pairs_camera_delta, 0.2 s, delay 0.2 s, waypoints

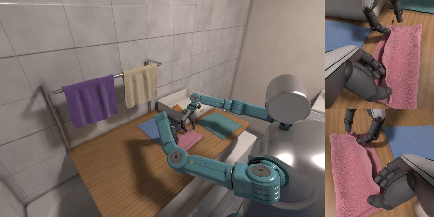R 194 145 1143, 35 93 11, -93 33 14, 31, tips 15 24 125, 21 70 126, 4 70 125. L 89 210 1035, 38 91 14, -7 18 -98, 30, tips 15 -24 125, 21 -69 126, 4 -69 126. Base. Camera 762, -1 -86 -51

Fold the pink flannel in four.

R: position x=-3 y=-8 z=+0 rotation rx=+1.5 ry=-0.9 rz=+1.4 grip=+1 thumb thumb_x=+0 thumb_y=+0 thumb_z=-1 middle middle_x=+0 middle_y=+0 middle_z=+0 | L: position x=-4 y=-8 z=-1 rotation rx=+2.0 ry=-0.8 rz=+1.3 thumb thumb_x=+0 thumb_y=+0 thumb_z=+0 index index_x=+0 index_y=+0 index_z=+0 middle middle_x=+0 middle_y=-1 middle_z=+0 | base forward=+0 left=+1 turn_left=+0.0
